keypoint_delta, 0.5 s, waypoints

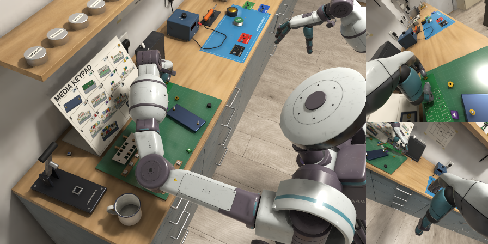R 486 862 1162, 0 100 0, -86 0 51, 119, tips 21 -14 152, 30 130 154, 6 130 155. L -71 1033 1089, -1 100 0, -28 -1 -96, 15, tips 24 -33 134, 26 -82 136, 9 -55 84. Camera 1097, 1 77 64, 100 -1 0

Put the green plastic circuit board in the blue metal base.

R500500499500499501500499501t500500500 L517498428515501513486501485t501488495i502512494m500500497
